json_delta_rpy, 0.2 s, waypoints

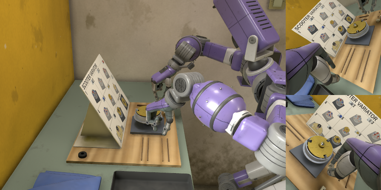R 487 -92 120, 0 -1 -100, 95 33 -1, 5, tips 15 31 124, 16 60 126, 7 44 66, -10 41 59. L 471 239 149, 0 0 -100, -82 57 0, 11, tips 15 -28 124, 15 -65 125, 7 -43 74, -10 -40 66. Base. Camera 440 1114 657, 9 -91 -40, -99 -11 2

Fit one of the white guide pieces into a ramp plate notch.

{"right": {"position": {"x": 8.7, "y": 49.8, "z": 12.0}, "rotation": {"roll": 0.1, "pitch": 0.0, "yaw": 0.6}, "grip": 0.00, "thumb": {"thumb_x": 0.6, "thumb_y": 5.2, "thumb_z": -1.5}, "index": {"index_x": 1.3, "index_y": -6.0, "index_z": -2.2}, "middle": {"middle_x": -0.1, "middle_y": -0.1, "middle_z": -0.2}, "ring": {"ring_x": 0.0, "ring_y": 0.0, "ring_z": -0.1}}, "left": {"position": {"x": 0.1, "y": 0.2, "z": 0.1}, "rotation": {"roll": 0.1, "pitch": 0.0, "yaw": 0.7}, "thumb": {"thumb_x": -0.1, "thumb_y": 0.2, "thumb_z": 0.0}, "index": {"index_x": 0.8, "index_y": 0.5, "index_z": 0.0}, "middle": {"middle_x": 0.0, "middle_y": -0.2, "middle_z": 0.1}, "ring": {"ring_x": 0.0, "ring_y": 0.0, "ring_z": 0.1}}, "base": {"forward": 0.0, "left": -0.5, "turn_left": 0.0}}
